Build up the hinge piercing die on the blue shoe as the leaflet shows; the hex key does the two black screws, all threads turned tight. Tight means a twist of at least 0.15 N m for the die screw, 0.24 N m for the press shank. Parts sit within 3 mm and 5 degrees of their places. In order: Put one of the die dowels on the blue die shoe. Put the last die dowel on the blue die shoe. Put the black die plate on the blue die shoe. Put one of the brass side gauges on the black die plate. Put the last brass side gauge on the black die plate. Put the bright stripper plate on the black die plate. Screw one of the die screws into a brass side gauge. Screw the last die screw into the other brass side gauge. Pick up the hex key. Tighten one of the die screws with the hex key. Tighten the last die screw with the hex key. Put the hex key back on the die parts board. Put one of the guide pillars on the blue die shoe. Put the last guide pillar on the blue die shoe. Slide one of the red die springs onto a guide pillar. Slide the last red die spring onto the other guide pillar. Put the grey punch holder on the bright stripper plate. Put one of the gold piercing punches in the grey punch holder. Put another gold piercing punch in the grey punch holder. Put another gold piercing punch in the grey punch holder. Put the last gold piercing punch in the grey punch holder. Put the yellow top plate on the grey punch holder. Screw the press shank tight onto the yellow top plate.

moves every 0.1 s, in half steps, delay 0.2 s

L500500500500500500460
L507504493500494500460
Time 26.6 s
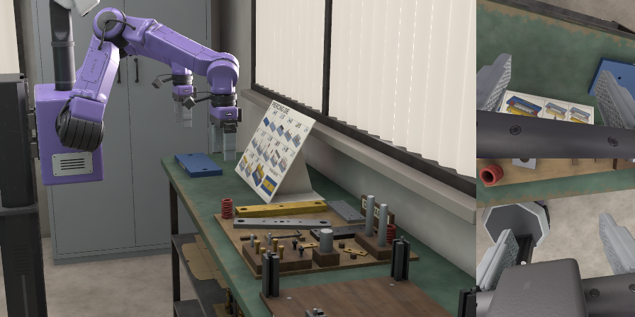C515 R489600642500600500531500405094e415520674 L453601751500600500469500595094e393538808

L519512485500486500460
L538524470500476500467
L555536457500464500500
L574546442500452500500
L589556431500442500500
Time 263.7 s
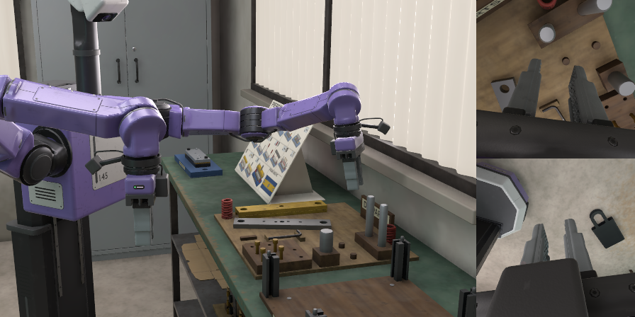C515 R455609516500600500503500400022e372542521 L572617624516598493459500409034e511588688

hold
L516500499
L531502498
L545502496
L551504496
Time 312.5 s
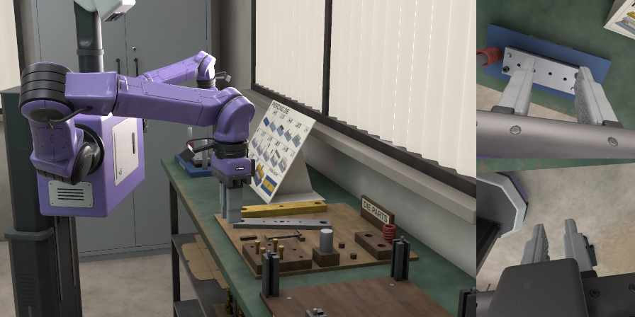C515 R494609544500600500537500407022e414541521 L476610820512598518533514406046e399580769

L606450358514592512500
L606450358517592512500
L606452358517592512500
L606454358517592512500e613518507
L605454360517590512500e634536501
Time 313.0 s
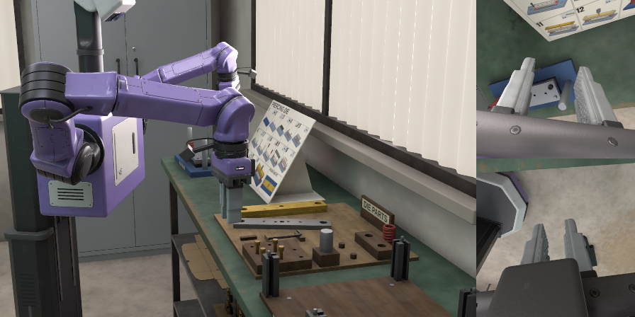C515 R494609544500600500537500407022e414541521 L498600792516597520469524408046e409576771

L605456360517590512500e653546489
Re500500500 L606460358518590513500e657534475
L609464356519592515500e650514459
L611468354521594514500e638482449
L611470354524594514500e623462441
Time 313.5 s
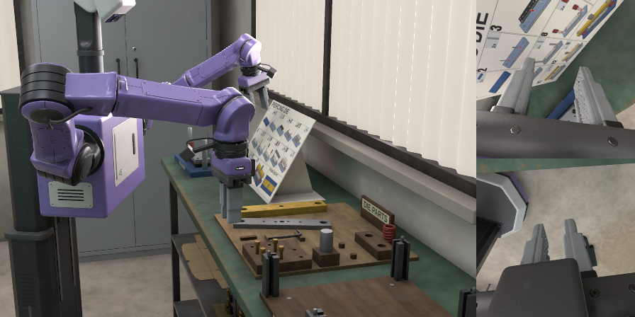C515 R494609544500600500537500407022e414542521 L519592764519596520419527448046e435582771

L609480356525592512500
L608486357525592512500
L609496356526592514500
L609502356525592515500
L605506360525590515500
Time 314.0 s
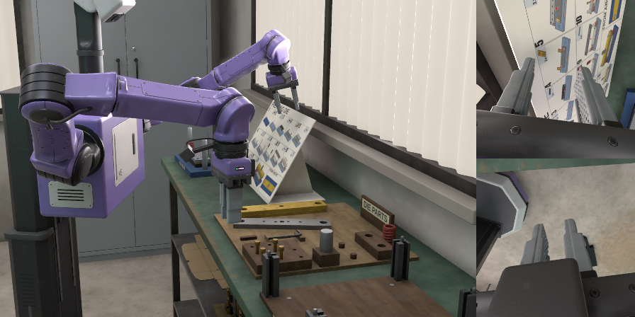C515 R494609544500600500537500407022e414542521 L541587735523595522403521512046e461576759

L597508369524584514500
L582520391521574511500
L566536415517560509500
L543564444511540506500
L528592466
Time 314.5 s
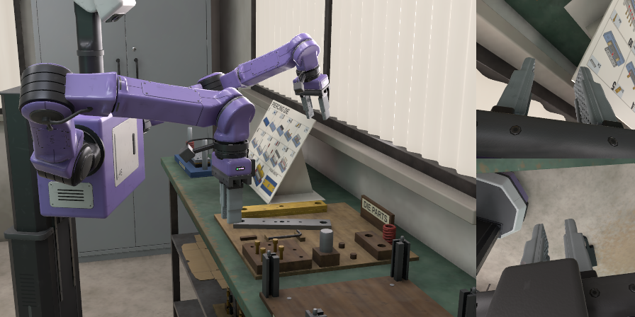C515 R494609544500600500537500407022e414542521 L560589708526594523425504566046e479570738

L515626484
L507650496
L503662500
Re500498500 L500660500e492588521
L499640501
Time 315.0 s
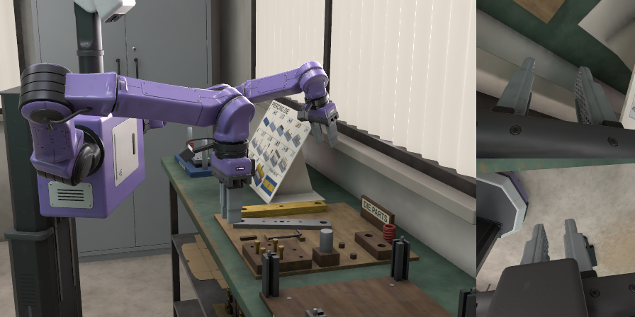C515 R494609544500600500537500407022e414542521 L565610702527593524434500576046e483578734

L497616500
L497584500
L497558500
L500530500
L500514500
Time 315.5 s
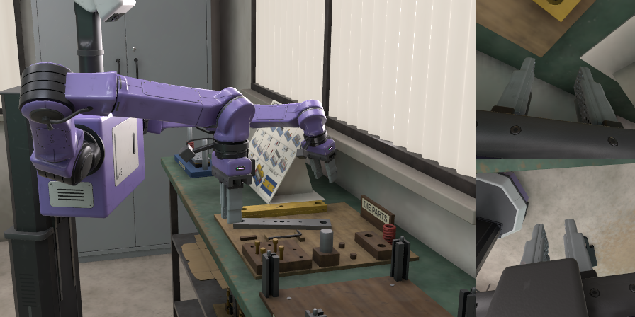C515 R494609544500600500537500407022e414542521 L565635702527593523434500575046e482592737

hold
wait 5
L501500501
hold
hold
hold
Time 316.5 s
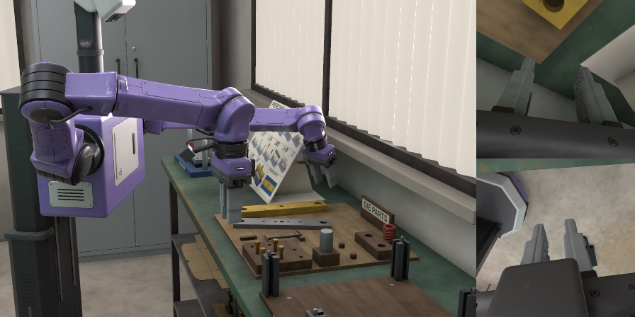C515 R494609544500600500537500407022e414542521 L565638703527593523434500575046e482594737

hold
B500500492
B500500477
R499500499 L500500497 B500500460
L500498494 B500500445
R496500496 B500500435
L499498496 B500500428
